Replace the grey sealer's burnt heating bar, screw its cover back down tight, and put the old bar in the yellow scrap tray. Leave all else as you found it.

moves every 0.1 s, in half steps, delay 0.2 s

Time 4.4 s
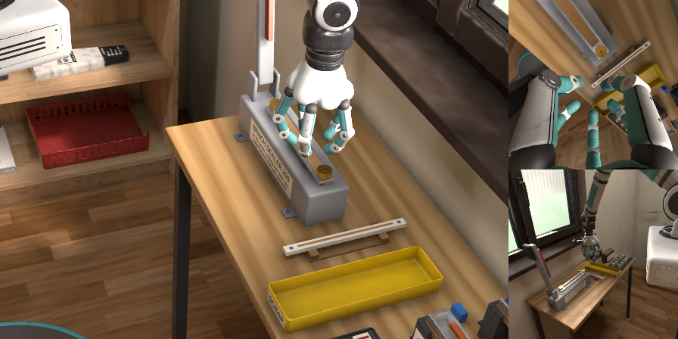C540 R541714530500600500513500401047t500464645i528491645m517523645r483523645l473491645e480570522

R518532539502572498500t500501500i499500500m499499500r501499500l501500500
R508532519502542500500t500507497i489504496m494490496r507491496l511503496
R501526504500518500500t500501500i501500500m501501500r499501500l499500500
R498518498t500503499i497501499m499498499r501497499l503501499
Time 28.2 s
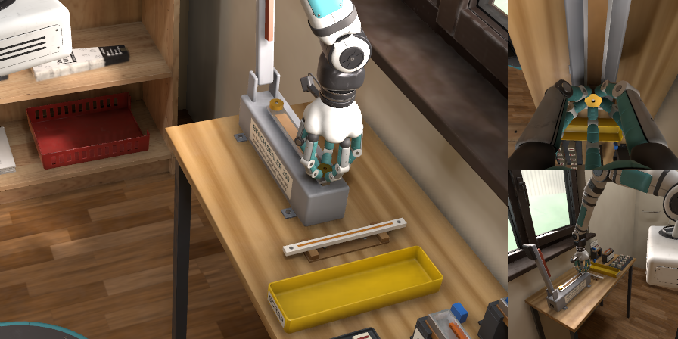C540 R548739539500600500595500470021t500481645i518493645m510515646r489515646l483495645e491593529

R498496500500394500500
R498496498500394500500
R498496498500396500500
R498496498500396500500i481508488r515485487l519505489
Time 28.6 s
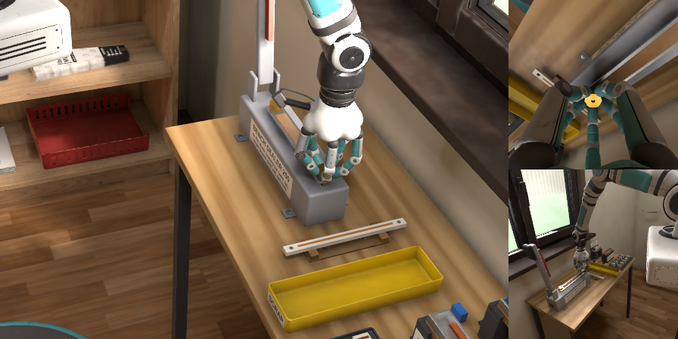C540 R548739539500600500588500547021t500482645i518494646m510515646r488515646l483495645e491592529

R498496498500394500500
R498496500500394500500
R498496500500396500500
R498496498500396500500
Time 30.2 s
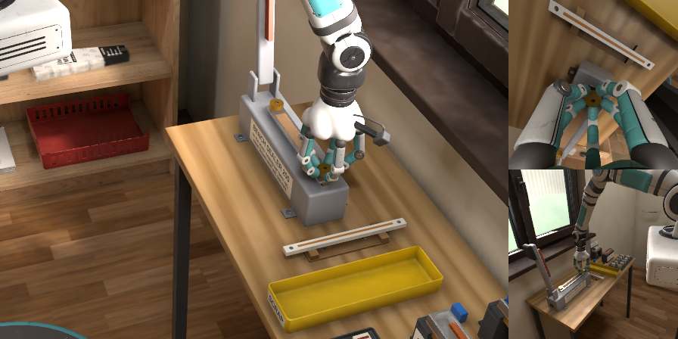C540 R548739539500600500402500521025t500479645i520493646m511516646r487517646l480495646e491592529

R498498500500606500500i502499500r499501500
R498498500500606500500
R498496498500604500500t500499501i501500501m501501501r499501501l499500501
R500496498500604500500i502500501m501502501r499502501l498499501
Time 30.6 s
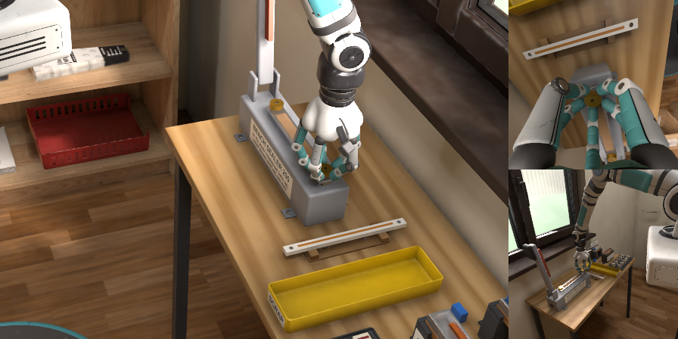C540 R548739540500600500446500584029t500477645i521492645m513518646r486518646l479493645e491592529

R500498500500604500500t500499501
R498498500500606498500t500499501
R498498500500606498500m501501500
R498498498500604500500t500499500
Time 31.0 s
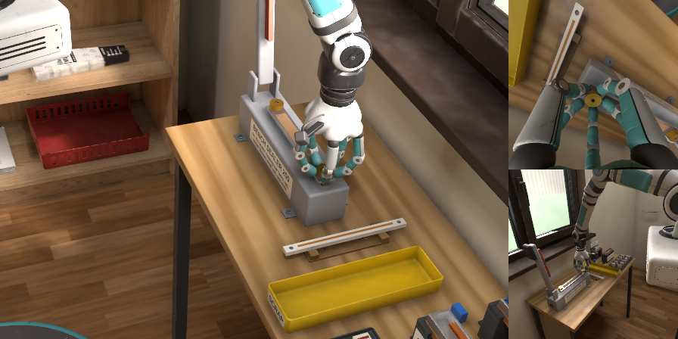C540 R548739540500600500522500598032t500476646i523492646m514520646r486519646l477493646e491592529

R498498498500604500500l499500501
R498498498500604500500
R498498500500604500500
R500498500500606500500
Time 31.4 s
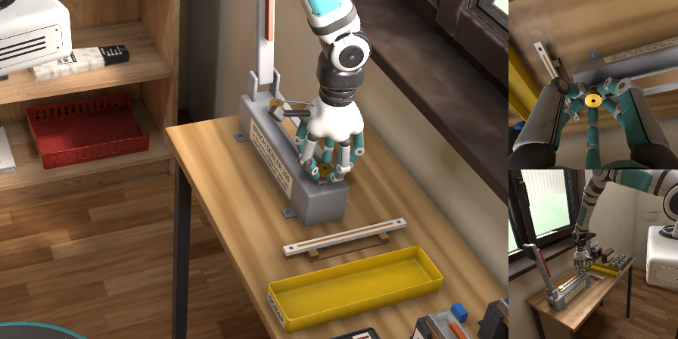C540 R548739539500600500585500553034t500475646i523492646m515520646r485520646l476492647e491592529

R500498500500606500500
R498498498500604500500
R498498498500604498500
R498498498500606498500
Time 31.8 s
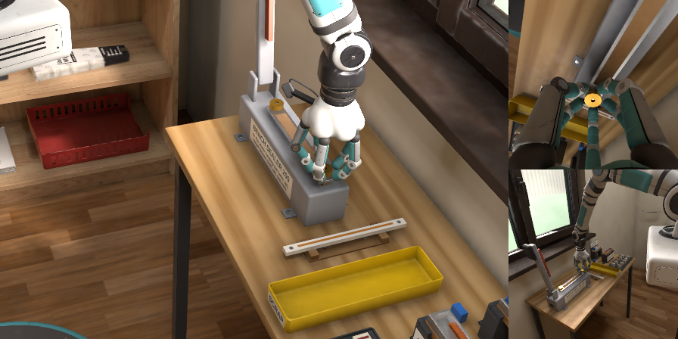C540 R548739540499600500597501476034t500475646i523492646m515520646r485520646l476492647e491592529

R498498500500606500500
R498498500500604500500
R498498498500604498500
R498496498500604498500t500502500i499501500m499499500r501499500l503501500
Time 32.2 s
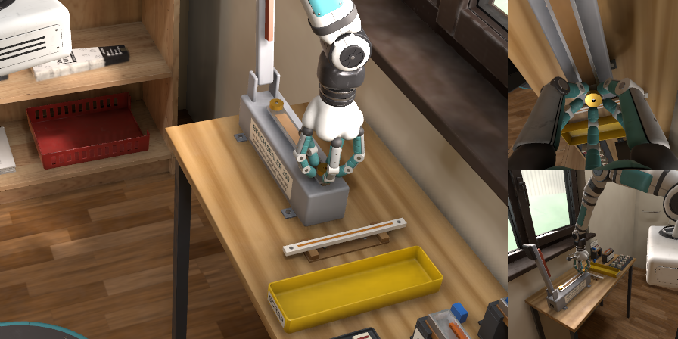C540 R548739540499600500551500414034t500475646i523492646m515520646r485520646l476492647e491592529

R500496498500604500500t500505500i496501500m498496500r503496500l505501500
R498498500500598500500l505502500
R498498500500562500500t500505500i496501500m497496500r503496500l506502499
Rt500504500i496502500m497496500r503497500l504501500
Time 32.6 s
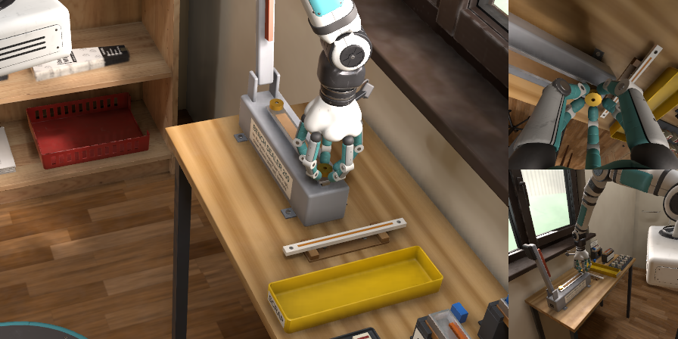C540 R548739539500600500476499403027t500479646i521493646m513518647r487517647l479493647e491592529

Rt500502499i497502498m498497498r502497498l504501498
Rt500507496i490504494m493491494r506491494l511503494
Rt500512492i483506489m489486489r510485489l518505488
Rt500513493i481506489m488485489r511485489l520506488
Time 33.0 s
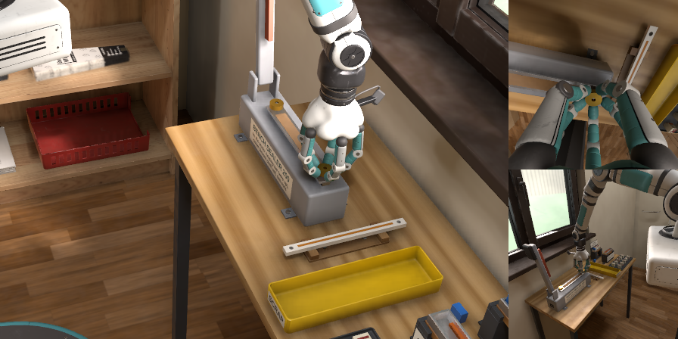C540 R548739540499600500467499406023t500481646i519494646m512516646r489515646l482494647e491592529

R500496498502476498500t500513493m488485489r511485489
R500496498502434498500i481505489l520506488
R498496498500406500500t500513492m488484488r512485488
R498496500500398500500i480505488r513485488l521506487
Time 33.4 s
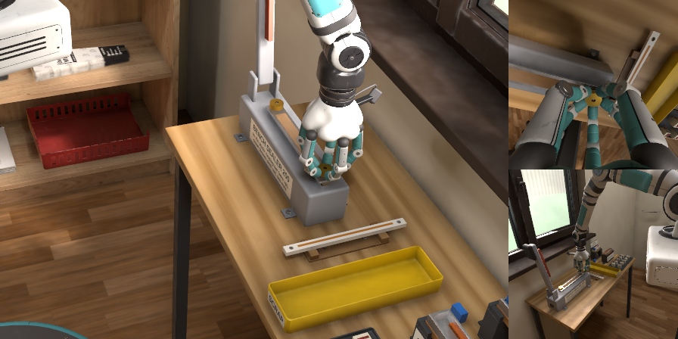C540 R548739539500600500490500401021t500482646i518495645m511515645r489514645l482495646e491592528

R498496500500396500500t500514492
R498496500500394500500i480504488
R498496500500394500500
R498496500500396500500
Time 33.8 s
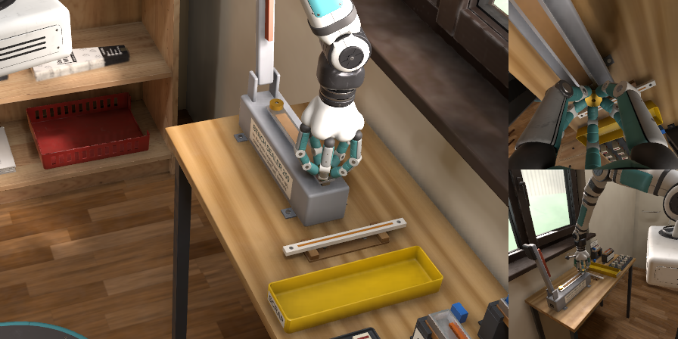C540 R548739539500600500563500422020t500482645i518495645m511515645r489514645l482495646e491592528

R498496500500396500500
R498496500500394500500
R498496500500394500500
R498496500500394500500
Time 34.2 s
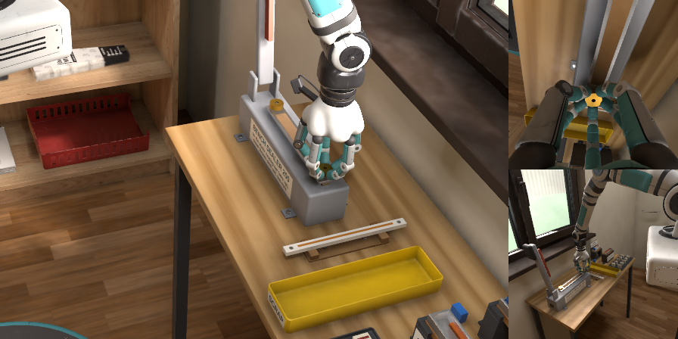C540 R548739539500600500600500491020t500482645i518495645m511515645r489514645l482495646e491592528

R498496500500396500500
R498496500500396500500i480503489r514486489
R496496501500394500500
R496496501500394500500
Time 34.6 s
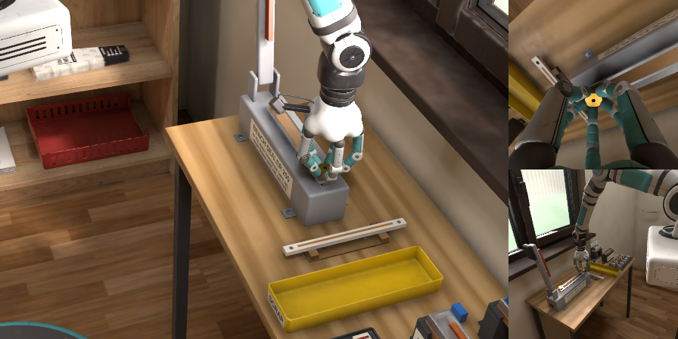C540 R548739539500600500576500565020t500482645i518494645m511515645r489514645l482495646e491592529

R496496501500396500500
R496496499500396500500
R496496499500394500500
R496496499500394502500
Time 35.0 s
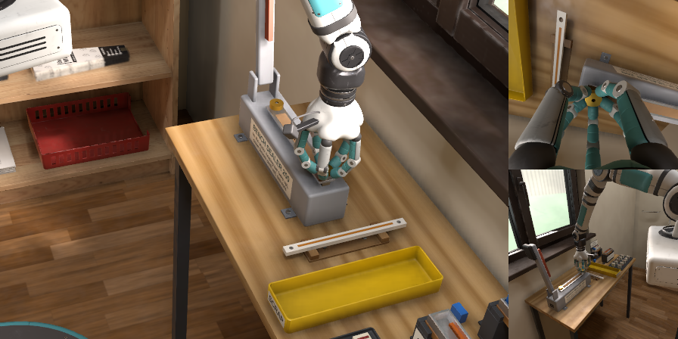C540 R548739539500600500507500600020t500482645i518494645m512515645r489514645l482495646e491592529

R496494499500396502500
R496494499500396500500
R496494499500396500500
R498492498500394500500i479503488
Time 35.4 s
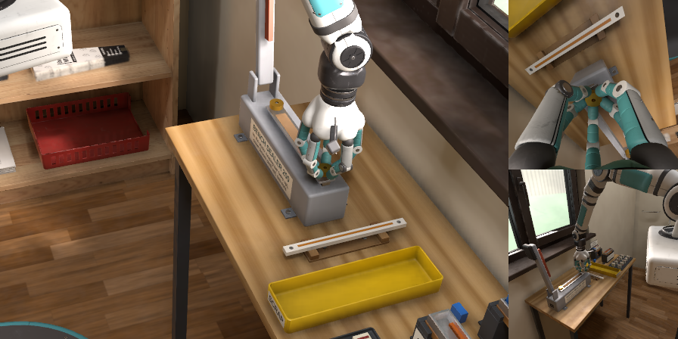C540 R548739540500600500434500575020t500482645i518494645m512515645r489514645l482495646e491592528

R498494498500394500500
R498496498500412500500
R498498498500452500500
Rm486486489r512485489
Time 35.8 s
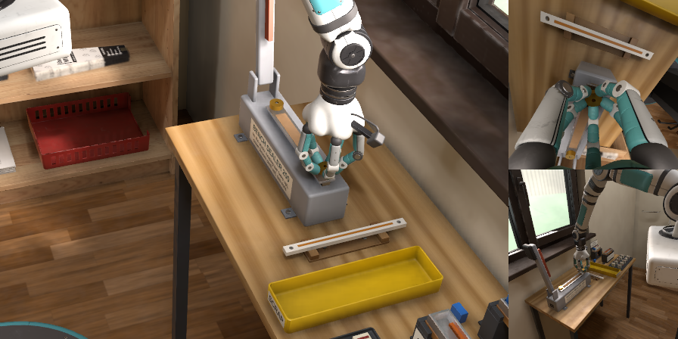C540 R548738540500600500400500509020t500482645i518493645m512515645r490514645l482495646e491591529

hold
hold
hold
hold
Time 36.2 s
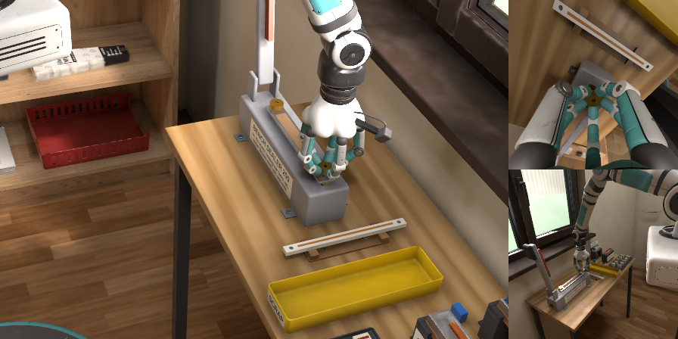C540 R548738539500600500400500503020t500482645i518493645m512515645r490514645l482495646e491591528

hold
R498500498
hold
Rl522505487
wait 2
R498492498
R498486498
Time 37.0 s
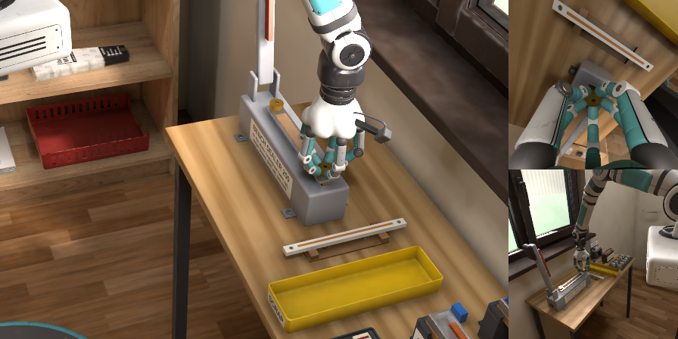C540 R548738539500600500400500503020t500482645i518493645m512515645r490514645l482494646e491592528

R498478498
R498474498
R487474496
R474478493
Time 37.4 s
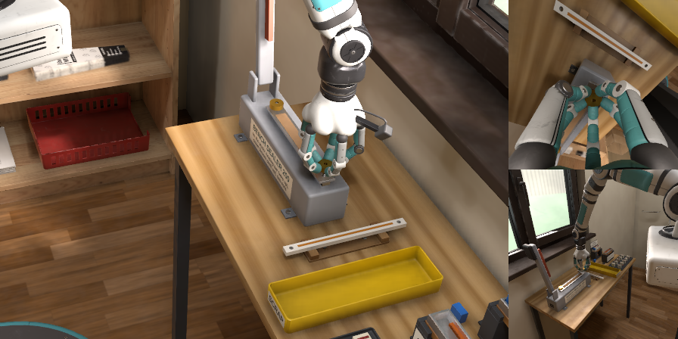C540 R548735539500600500400500503020t500482645i518493645m512515645r490514645l482494646e490589528

R449490487500516500500
R425500482500536500500
R415506480500562500500
R417512479500588500500
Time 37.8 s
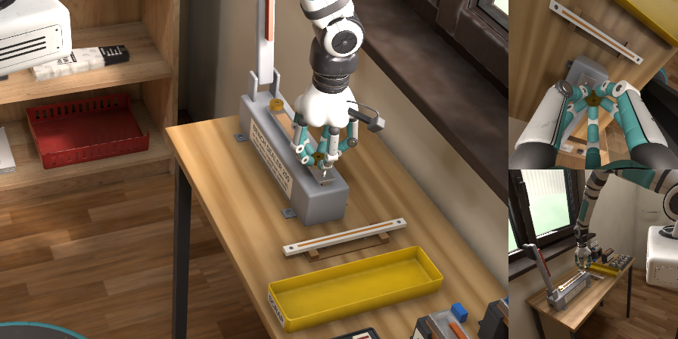C540 R540732537500600500401500512020t500482645i518493645m512515645r490514645l482494646e486582527

R425528480500600500500
R436544484500604500500
R453562489500604502500
R470572492500602500500
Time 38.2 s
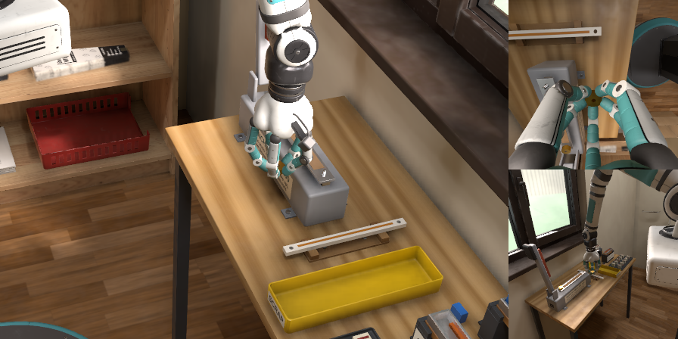C540 R523737533500600500429500571020t500482645i518493645m512515645r490514645l482494646e486580526

R485576495500580500500
R494572499500554500500
R498558498500528500500
R500542498500510498500t500512494i482503490m488488491r510487491l519504489
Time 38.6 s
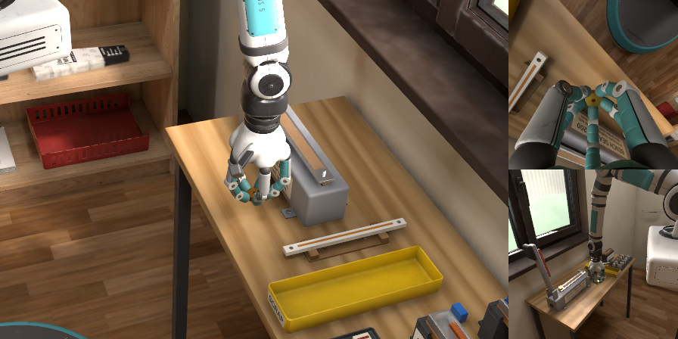C540 R517753531500600500488500599020t500482645i518493645m512515645r490514645l482494646e492594527

R500528500t500505498i492501497m495495497r504495497l508502496
R498516500t500500499i500500501m501500500r500501500l500501500
R498506500t500500499i501500500l499500500
Rt500500499m500501499r500501499
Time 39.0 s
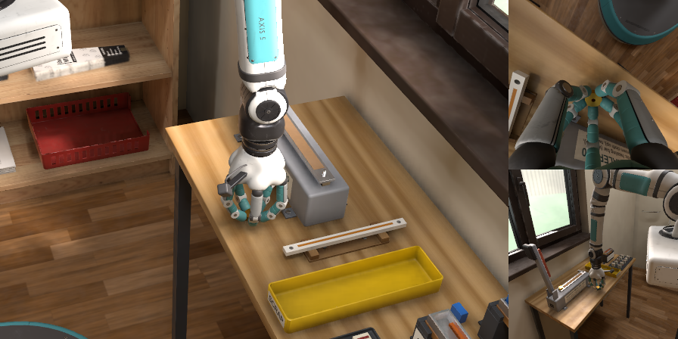C540 R517762531500600500497500600022t500481646i519493646m512516646r489515646l482494646e494601527

Rt500499500i500500499l500499500
Rt500498500i501499499m501502500r499501500l498499500
Rt500493500i506498499m503505500r496506500l493497499
R500498498t500490501i511496500m506509501r493509501l489496500
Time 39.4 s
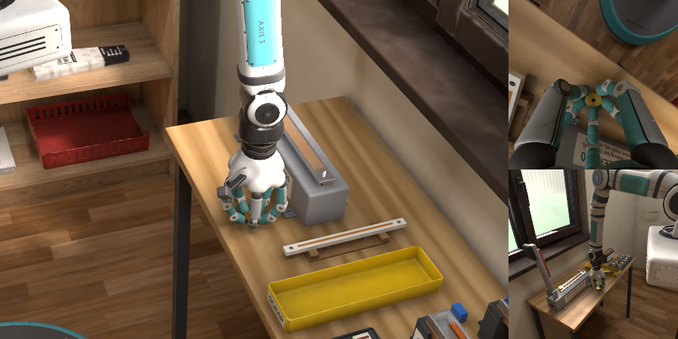C540 R517763531500600500496500600025t500479646i520493646m513517645r488516645l480494647e494601527

Ri509497501m504507501r494508501l491497500
R500496498i505499501
R498492500
R498478500
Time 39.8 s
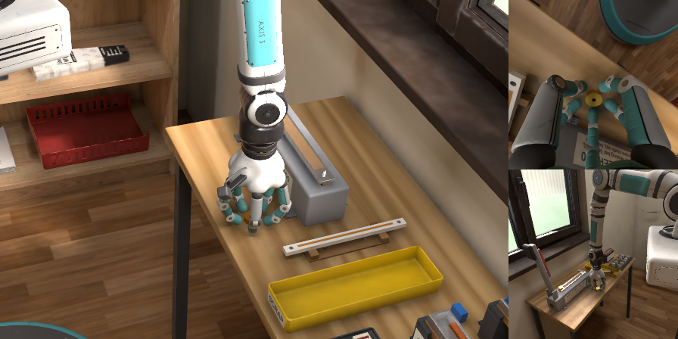C540 R518763531500600500496500600044t500470647i529490646m518524646r482524646l471490646e494601527

R498464500500502500500
R500442498502518502500
R500420500505540503500
R500404512505556503500
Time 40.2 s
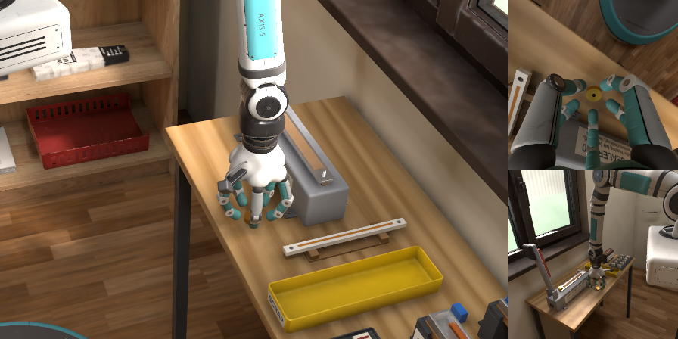C540 R517757531500600500499500600046t500469647i530490646m518525646r482525646l470490646e492593527

R503398528505564505500
R509412555505568505500
R514432583505568507500
R516452603506568509500
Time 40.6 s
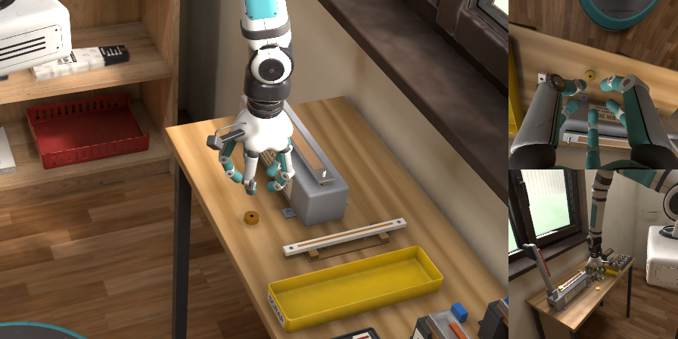C540 R518736536499600504541497591046t500469647i530490646m518525646r482525646l470490646e483577528

R519464610504570509500
R521472612504572509500
R525480609506572509500
R529496596503558507500
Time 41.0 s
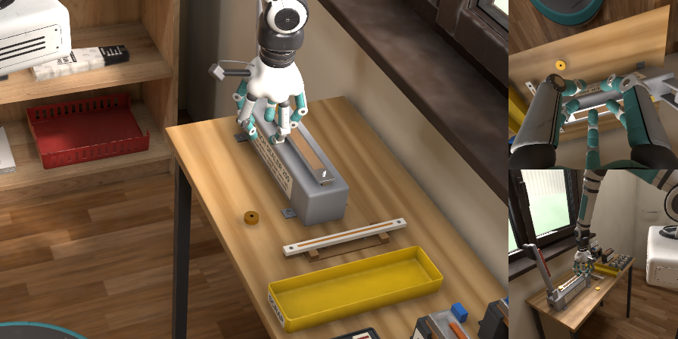C540 R522726559496600508582499558046t500469647i530490646m518525646r482525646l470490646e479574539

R531512578503540506500
R527518554503522504500
R518514531
R509512513502502500500
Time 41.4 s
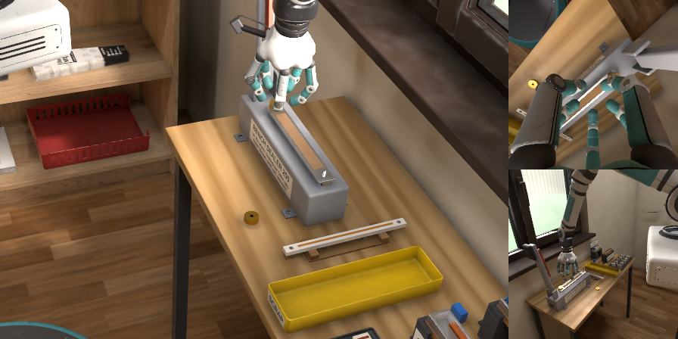C540 R528727579494599512597503523046t500469647i530490646m518525646r482525646l470490646e480581547

R502510502t500502500m500499500r501500500
R500508498t500501500
Rt500506497i493502497m495494497r505494497l507502497
R500500498t500501500i498500500m499499500r501498500l502501500
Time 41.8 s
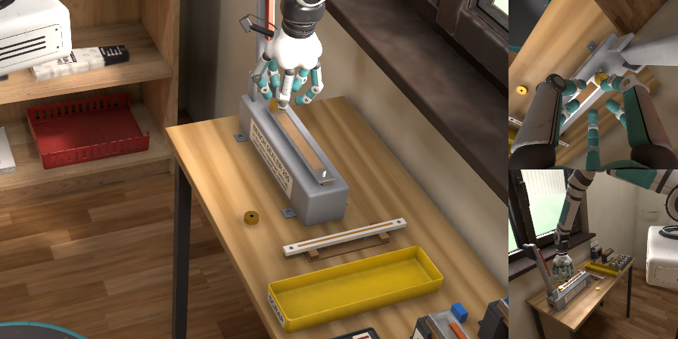C540 R530730582494599513598503521045t500470647i530490646m518524646r482525646l470490646e481584548

Rt500503499i497501499m498497499r502497499l503501499
Rt500507497i491503496m494492496r505492496l509503496
Rt500499501i501500501m501502501r499501501l500500501
R498498500
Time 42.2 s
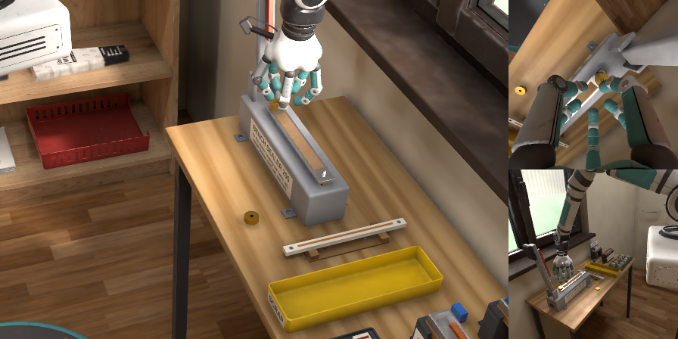C540 R530730582494599513598503521037t500473646i527491645m516521645r484522645l473491645e481584548

R492502514
R485506529
R486514531t500499500
R488524523t500501500i500500501m500499500r500499500
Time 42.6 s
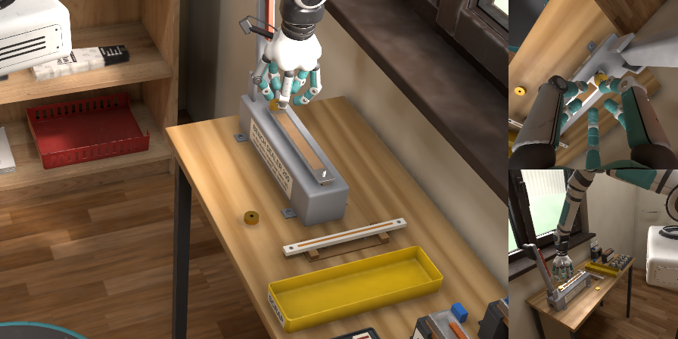C540 R529731584494599513598503521040t500472647i527491646m516523646r484523646l473491646e480585550

R492528512t500505500i496501500m498496500r502497500l504501500
R498524502i493502500m496494500r503496500
R500520498t500505500i495502500m497496500l504501500
R500514498t500505500i495502500m497496500r503496500l504502500
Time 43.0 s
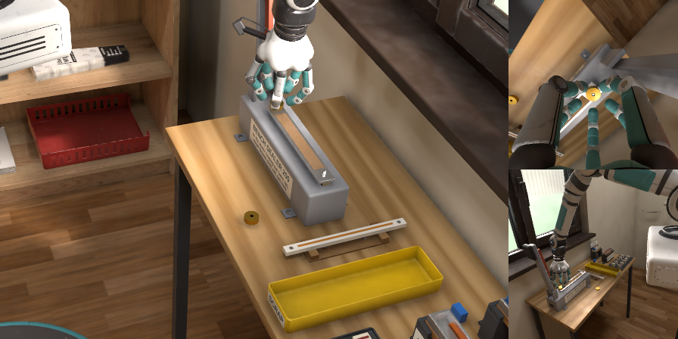C540 R527736589494599513598503521037t500474647i526492647m516521647r484521646l475492646e481590553

R498506498t500504500i495502500m497496500r503496500l504502500
Rt500503500l504502500
Rt500503498i496501498m497497498r503497498l504501498
Rt500507496i490503494m493491494r507491494l510503495
